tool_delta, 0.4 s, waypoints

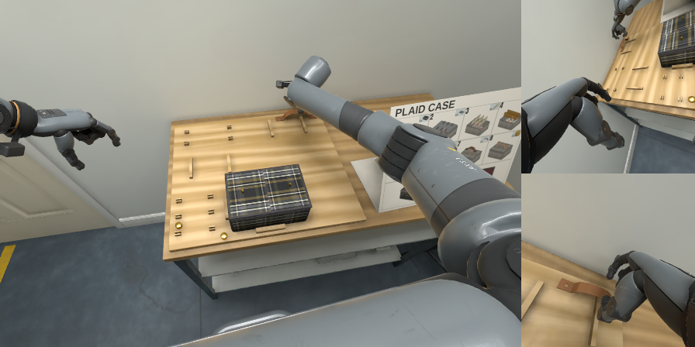R 138 575 696, 2 100 0, 11 -1 99, 19, tips 17 21 107, 26 71 109, 6 44 75, -13 40 67. L -379 437 369, 0 100 1, -57 1 -82, 49, tips 17 -2 124, 28 -90 124, 6 -44 75, -13 -40 67. Base. Head -13 55. Camera 650, 0 82 57, 100 0 0

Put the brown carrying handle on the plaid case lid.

R503500527500500500501t500500500i501500500m500500500r500500500 L500500500500500500501t500499500i500500500m500500500r500500500 B500500500 E500500
